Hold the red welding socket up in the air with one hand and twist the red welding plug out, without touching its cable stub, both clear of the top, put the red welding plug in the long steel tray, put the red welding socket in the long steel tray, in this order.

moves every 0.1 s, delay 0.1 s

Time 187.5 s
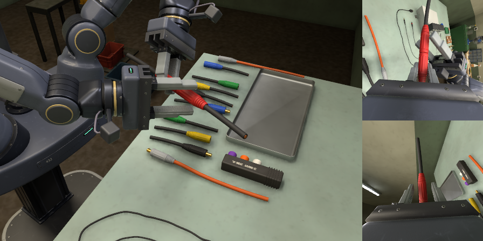C541 R504584368598512518490599491039e388527344 L489588378487563423444432453021e480545499

R499499501500500499468
R499499500
hold
hold
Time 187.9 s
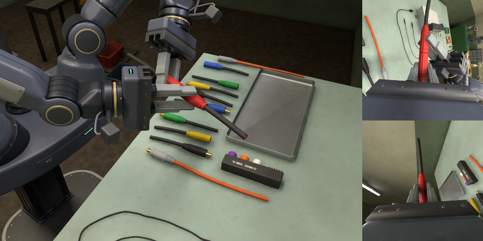C541 R504584368598511519490599492020e388527344 L489588378487563424444432453021e480545499

hold
hold
L498499500500500500515
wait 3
L499499500
R499499501
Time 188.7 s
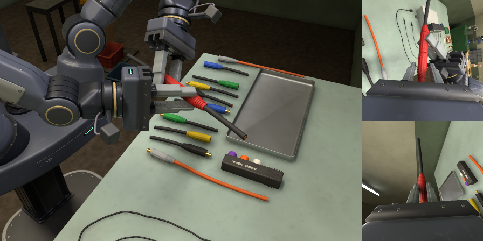C541 R504584368598511518490599491020e388527344 L489588377487563423444432453036e480545499

L500499501501500499500
L501496503503500496500
L502493505505499494500
L502492506506499493500
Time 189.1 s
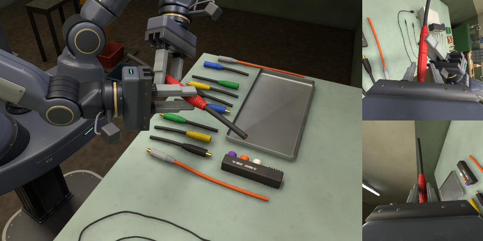C541 R504584368598511518490599491020e388527344 L490586378491567426441436450036e477542498

L503493505505499494500
L501496503503500496500
hold
hold
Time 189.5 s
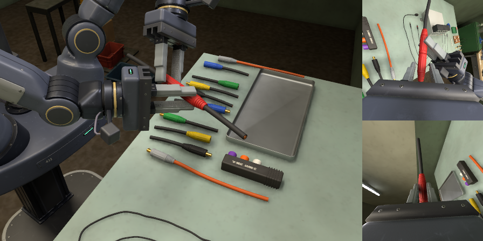C541 R504584368598511518490599491020e388527344 L491585380495571429438442447036e474539497

hold
hold
L499500500
L499501500
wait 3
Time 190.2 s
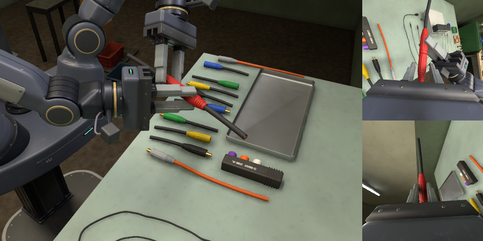C541 R504584368598511518490599491020e388527344 L491585380495571429438442447036e474539497

L499499502501501499500
L500499502502501499464e503502500
L500499502
hold
hold
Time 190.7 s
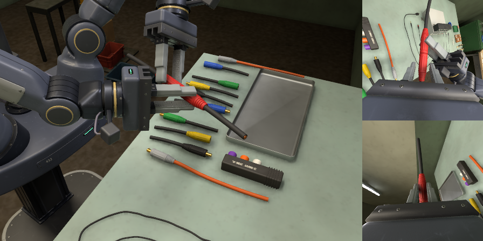C541 R504584368598511518490599491020e388527344 L491585380495572431437444446036e474540497

hold
hold
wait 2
L499500500498500502500
L499499500495500506500
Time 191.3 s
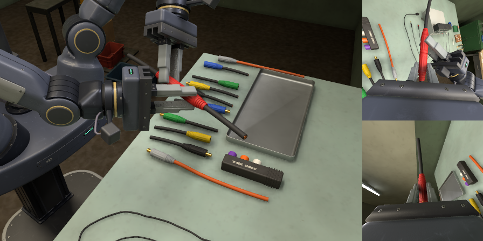C541 R504584368598511518490599491020e388527344 L491585380495572430437443447021e475540497

L499499500491500510500
L498499500488500513500
L498499500488500514500
L498499501488500515500
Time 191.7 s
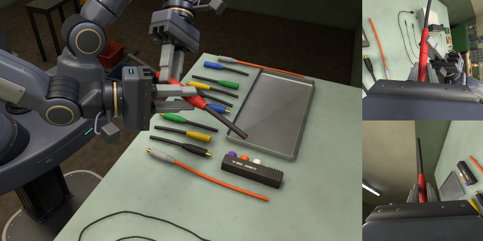C541 R504584368598511518490599491020e388527344 L491585380484559421448427456021e482551503

L498498501488500515500
L498499501488500514500
L497499501488500514500
L497499501488500514500
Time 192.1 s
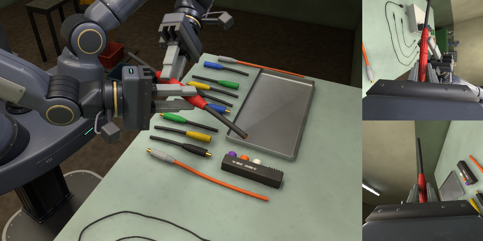C541 R504584368598511518490599491020e388527344 L491585380473539412465411471021e489566509

L497498501488500515500
L497498502488500515500
L497498502487500515500
R499499498500501500500 L497499501487501514500e510553501
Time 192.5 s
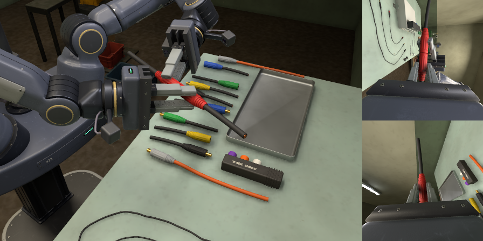C541 R504584369598511519490599491020e388527344 L491584381468516407486402488021e494585512

L497499501488501514500
L497498501488501514500
L497498501490500511500
L498499501493500508500
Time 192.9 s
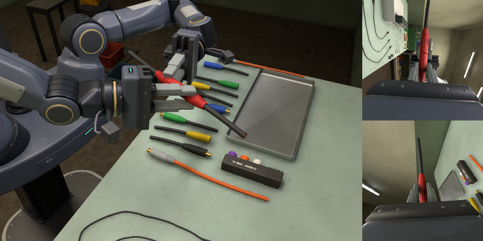C541 R504584369598512519490599491020e388527344 L491584381467492406507400506021e496605511

hold
L498499501499501501500
L498499501
hold
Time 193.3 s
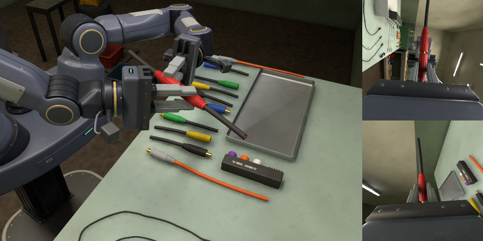C541 R504584368598512518490599491020e388527344 L490584381466486407512401510021e496609511

hold
L498499501
L497499502
L495499503
L494499505
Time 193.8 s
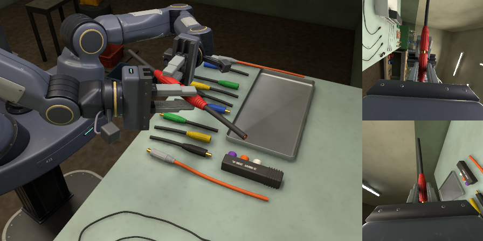C541 R504584368598512518490599491020e388527344 L490584382467486407512401510021e495609512

L493499507
L492500509
L492500508
L493499506
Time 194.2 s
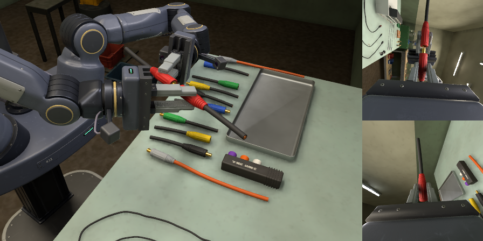C541 R504584368598512518490599491020e388527344 L487584385467486407512401510021e493609515

L496499503
hold
hold
R500502496497498501500 L505502509501501497500
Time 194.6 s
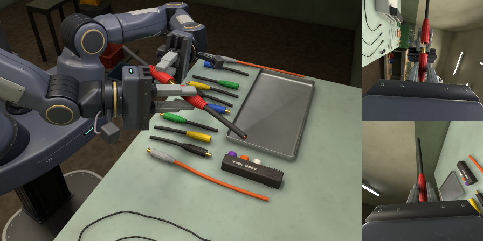C541 R504584368598512518490599491020e388527344 L486584386467486407512401510021e492609516

R501506492493495502500 L513506520502502494500
R504510492489492503500 L523511531503503490500e486501517
R507514495486491504500 L529515537504504487500e487500514
R511515503484490505500 L532516536505505484500e492496509
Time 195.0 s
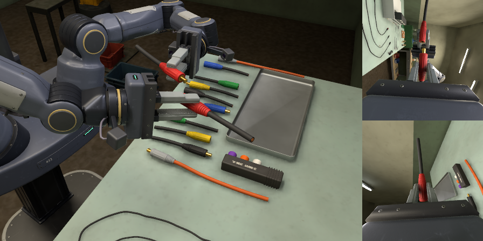C541 R506589365595519526487596475020e389529340 L495589398462495408499400506021e487609522

R513514511484490505500 L532516531506505483500
R515515516484490505500 L533517527507506482500
R515515520484489505500e520513491 L532517523507506482500
R513513518487491504500e518514489 L527514518506505485500
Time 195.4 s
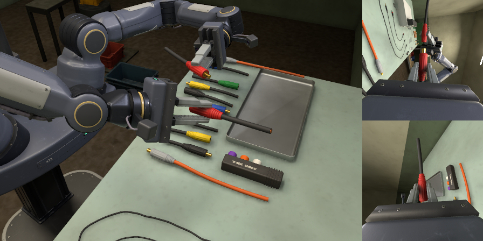C541 R513595372588533534486586451020e397533337 L509596410456514411474403498021e487604522

R511511515489493503500e516515489 L522511514504504487500
R509509515490493503500e515513493 L518509511504504488500
R511509515490493503500e519502511 L520510512504504488500
R513510517488492503500 L524511513505504486500
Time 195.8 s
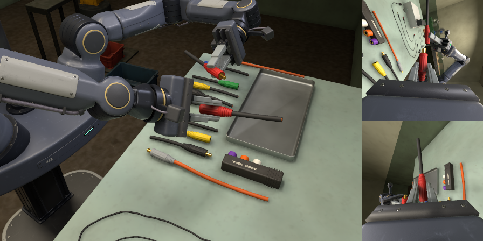C541 R518600378583543537488577437020e404537336 L519601416454528416457410494021e491602518

R514512520487491504500 L527513515505504485500
R514514521485491504500 L529514516506505484500
R516515521484490505500e514497527 L531516517507505482500e511492485
R516515522484490505500e526502549 L532515517507505482500
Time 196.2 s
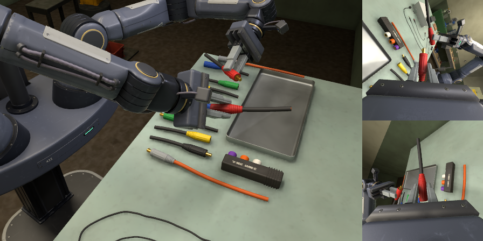C541 R525606387575555538494561421020e414534354 L532607423457545422436423491021e495598513

R518516521483489505500e528503560 L532515517506506482500
R518513526483488504500e527508556 L533515519506506482500
R517514520484490504500 L533515518506505482500
R517515521484490504500 L533515517507505481500
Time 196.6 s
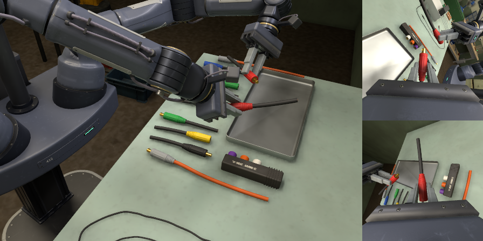C541 R533613397564569534504541409020e425537376 L546614431464562430418443491021e499594507

R517515521484490504500 L534515518507505481500
R516514521484490505500 L534515518506505482500
R516514520484490505500 L533515517506505482500
R517514520484490504500 L532517517507505482500
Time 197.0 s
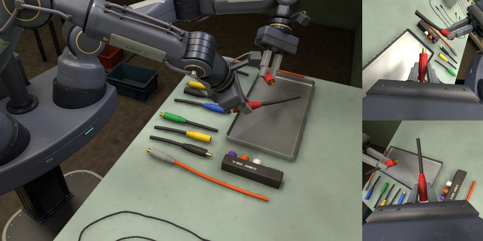C541 R541620406554580525517518403020e434547391 L561621439477576439406467494021e502591501

R516513519486490504500 L529520515507505482500e503503492
R514511517487491503500 L525528512506505481500e503510499
R510507512490494502500 L518533509505505483500
R504503507495497501500 L509531505504504487500
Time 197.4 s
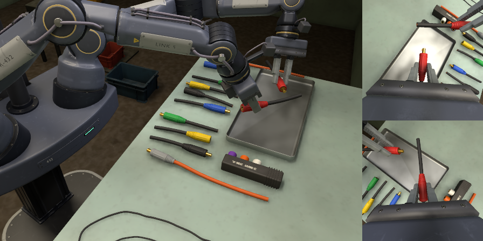C541 R547625413547587515528501404020e442561399 L572633445493585447400492500021e502594500

L502524501503502491500
L499512500
L498503500
hold
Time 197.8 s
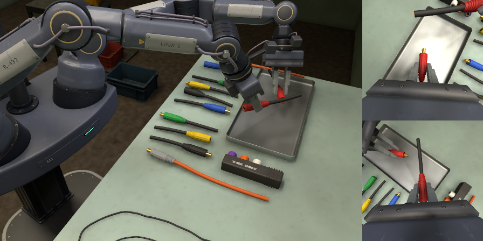C541 R548625413547587514529500404020e442562400 L573640445499586450400500502021e501596504

hold
hold
hold
R498498499 L499497499
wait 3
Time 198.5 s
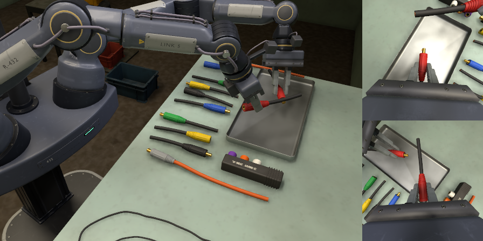C541 R548625413547587514529500404020e442562400 L573639445499586449400500502021e501596503

L498504501501501500500
L499511501
L499518500
L499521500
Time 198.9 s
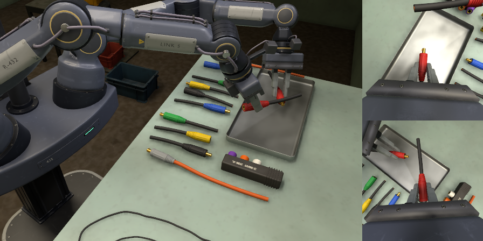C541 R548625413547587514529500404020e442562400 L574644445498587450400500503021e501598503

L498518500e500513501
L498514500500500500510e500512499
L499507500500500500508
R498498500
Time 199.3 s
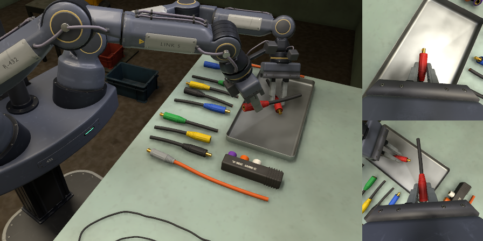C541 R548625413547587514529500404020e442561400 L573650446498587450400500503029e501602503

hold
hold
hold
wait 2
R498510499 L498490500
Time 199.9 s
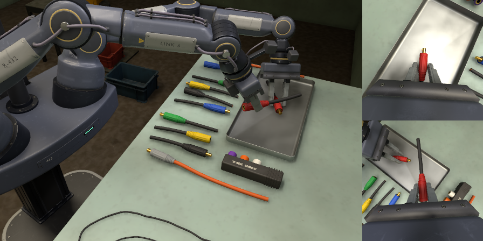C541 R547625413547587514529500404020e442561400 L574651446498587450400500503029e501602503

R497523499 L498481500
R497536500 L498470499
R499539500 L499463499
R499539500 L499456500e501479494
